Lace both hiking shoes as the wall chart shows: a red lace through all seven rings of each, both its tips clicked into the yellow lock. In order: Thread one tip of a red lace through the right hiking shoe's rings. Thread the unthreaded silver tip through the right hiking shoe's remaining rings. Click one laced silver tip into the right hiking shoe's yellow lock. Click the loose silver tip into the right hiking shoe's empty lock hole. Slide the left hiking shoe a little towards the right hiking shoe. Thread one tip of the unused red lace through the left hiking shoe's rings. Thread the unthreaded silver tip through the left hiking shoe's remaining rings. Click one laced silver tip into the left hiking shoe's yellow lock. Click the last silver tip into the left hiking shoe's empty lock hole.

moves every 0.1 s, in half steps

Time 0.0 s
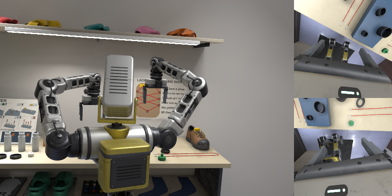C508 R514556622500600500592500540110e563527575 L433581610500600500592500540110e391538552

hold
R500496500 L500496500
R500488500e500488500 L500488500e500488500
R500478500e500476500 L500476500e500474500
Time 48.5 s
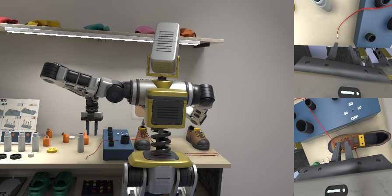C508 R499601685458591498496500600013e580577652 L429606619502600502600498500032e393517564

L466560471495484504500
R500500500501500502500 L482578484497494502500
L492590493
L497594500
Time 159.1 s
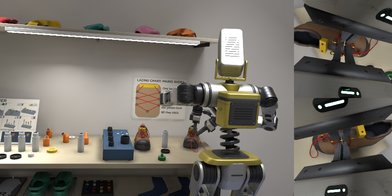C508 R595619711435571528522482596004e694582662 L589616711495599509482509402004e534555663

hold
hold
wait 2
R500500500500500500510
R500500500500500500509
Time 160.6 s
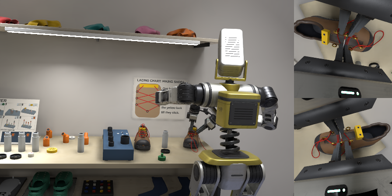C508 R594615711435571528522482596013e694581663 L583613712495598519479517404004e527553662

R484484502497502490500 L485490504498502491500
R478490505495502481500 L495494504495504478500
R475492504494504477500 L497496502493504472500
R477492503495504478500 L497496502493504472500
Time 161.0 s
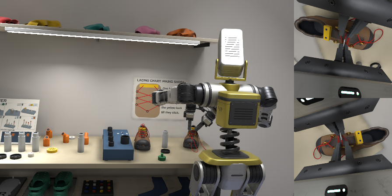C508 R590612712444579526521483596013e686578669 L581611713507598516479517404004e521554659

R480498503498502484500 L500496503497504480500
R483502504498502491500 L501498502497502490500
R490502503
L500500500
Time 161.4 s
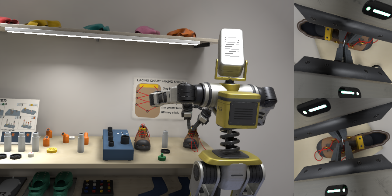C508 R586612712451583526522483596013e679577672 L580610714517598514479517404004e518555657

hold
R499500498500500500487
hold
R499500498 L501500502502500499500
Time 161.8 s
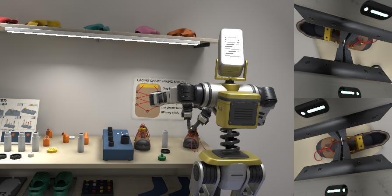C508 R586612713451583526522482596004e679577672 L580610713517598513479517404004e518555657

hold
hold
hold
L500500500500500500510
L500500500500500500509
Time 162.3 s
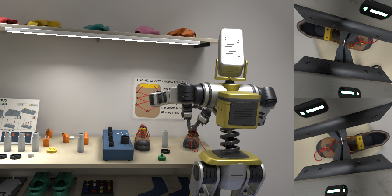C508 R586612712451583526522483596004e679577672 L580610714517598514479517404013e518555657

hold
hold
R501500502499500496500 L500500503500500497500
R508500507496502483500 L499504508496504483500e489504493
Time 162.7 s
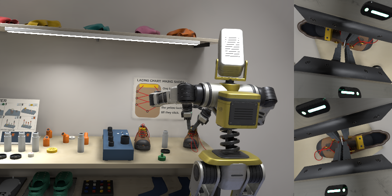C508 R587612713454585525521483596004e679577672 L581610714520597513479517404013e518555657

R512498511493506469500 L500510516493506469500
R513498513493506465500 L498512520493506465500
R513498513491506463500 L498510517491506463500
R514496512491508463500 L498508517491506463500
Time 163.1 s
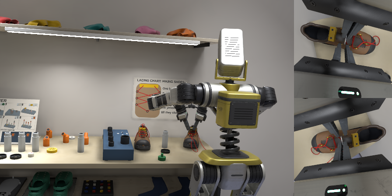C508 R590611715479595522521483596004e669570678 L580613718546589506479517404013e516560654

R514496512493508465500 L498508517493506465500
R513498510493506465500 L500508516492506468500
R509502508493504469500 L501512514493506472500
R501512507496502483500 L503520507496504483500
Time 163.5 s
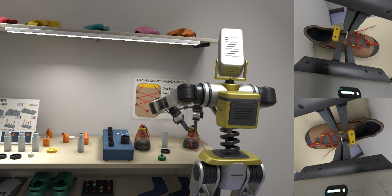C508 R592612717503599517521483596004e657564681 L580615721565576499479517404013e520566654

R495518507 L506522501
R495512504 L504514499
R496506501
R488504502
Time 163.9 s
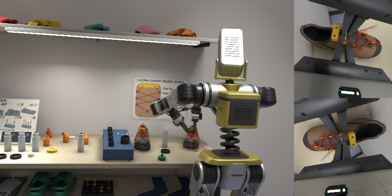C508 R591614718504598517521483596004e655564680 L581618721566575499478517404013e521568654

R481506505
R478508507
R479508506
hold
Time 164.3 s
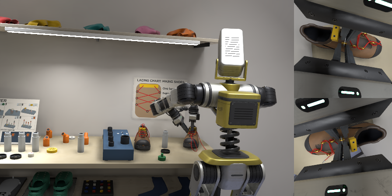C508 R587615719505598517521483596004e650564680 L580618721565576499479517404013e521568654

R493504501
L504500499499502498487
hold
hold
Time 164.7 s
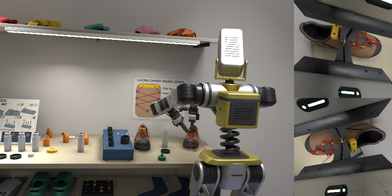C508 R587615720505598517521482596004e649564680 L580618721565576499478517404002e521568654

L507494499502500499500
hold
hold
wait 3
R496502498500500503510
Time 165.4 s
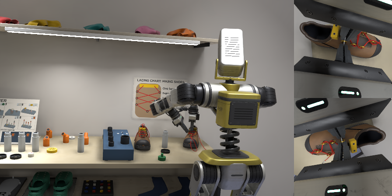C508 R587615720504598517521482596004e649564680 L580618721565576499479517404002e521568654

R496502498500500503509
R500502500500500500500
R501494502 L491504502
R500488500 L481508505
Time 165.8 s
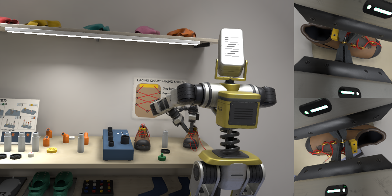C508 R586615719504598517521483596013e649564680 L580618721566576499479518404002e521568654

R500484500 L475510507
R500482500 L475510507
R498482501 L475510507
R497482500e499484506 L474508506
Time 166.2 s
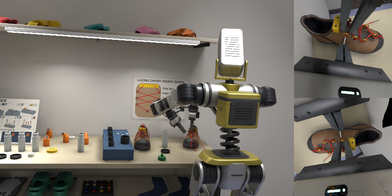C508 R586611720504598517521483596013e649562680 L574620723566575499479518404002e522568654

R496486495499500506500 L463492496498492507500
R498490491497500512500 L452476482495484517500
R498492488497500515500 L449468474496482521500e432474470
R501490489498500514500 L449466474496480521500e438470470
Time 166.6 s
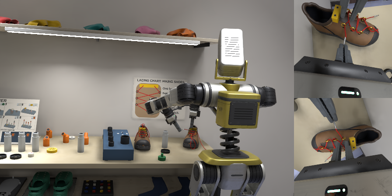C508 R585609718496599516523485596013e653562681 L565616720558582504486514402002e511565649

R500490487498498514500 L448466473495480519500e445466472
R498490488497498515500 L446466471495482519500e452468472
R500492487497500515500 L446466474495482519500
R500490487497500515500 L444468475495480519500
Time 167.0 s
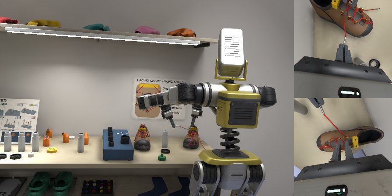C508 R585607716486598514523489597013e659564681 L554609714545589508498510401002e500558643

R498490488497498515500 L444470475494482518500
R498490488498498514500 L443472477492484516500
R501492489498500514500 L441474478491484515500
R501492489498500517500 L440474479491484515500
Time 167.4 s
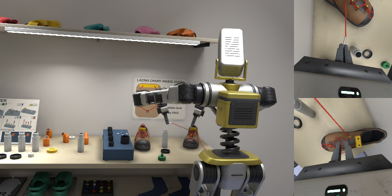C508 R585604713474596512524494597013e665567680 L540602708531595509512505401002e494552638

R500490487498498517500 L440474479491484515500
R498488488498498514500 L440474479493484513500
R498490488498500514500 L438474480493484513500
R498490488497500515500 L441474481493486513500e485474484
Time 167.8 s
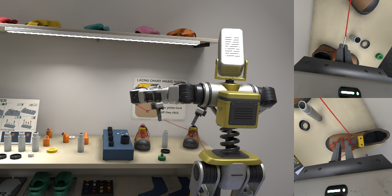C508 R585602710463592511523498597013e670570678 L527596704520598506525501403002e490548633

L463484486495490509500
R502498499 L488496494
hold
hold
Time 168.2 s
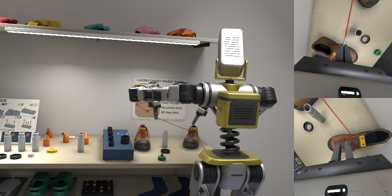C508 R585601709459591510523500597013e672571677 L522594702515599504529500404002e489546632

hold
hold
hold
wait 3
R495496504505500506500 L526504510503508488500
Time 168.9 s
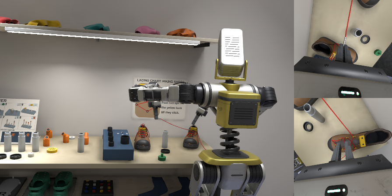C508 R585601709459591510523500597013e672571677 L522594702515599504529500404002e489546632

R491492507508498514500 L551510518505516478500
R490492510508498514500 L559512522506520472500
R490494510508500514500 L559512522506520469500
R490494510510500515500 L559512522508520471500
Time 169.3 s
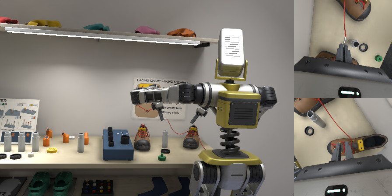C508 R583600711451586514522497597013e674573676 L532596706532594505517499401002e492550635

R490492510511498514500 L559510522508518471500
R489492509510498513500 L559508522506518472500
R489492509508500514500 L557510521506518472500
R492492509510498515500 L559510519508518471500
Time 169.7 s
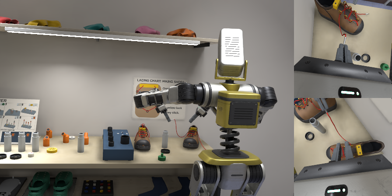C508 R581598713441578521522491597013e676575674 L547599711555583503501503400002e497556640

R492492509510498515500 L557508521508520471500
R489492509508500514500 L556510519506520472500e539522530
R490492510508500514500 L556510519506518472500e541516532
R490492510511498514500 L556508519506518472500e549520533
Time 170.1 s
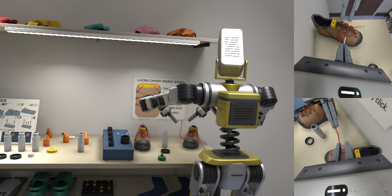C508 R578596715433570525523487597013e678578672 L560601716572569497487509401002e506561646

R491494507510498513500 L555506518506518472500
R488498507507498512500 L548508515506516475500
R485500510506500511500 L537506514505512481500
R480508511 L521502507503506490500
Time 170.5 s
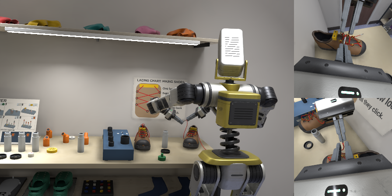C508 R576595717426561528523483596013e678580670 L570602720583555491478517404002e518565653

R479514509501500502500 L507500502500502497500
R485510504
hold
hold
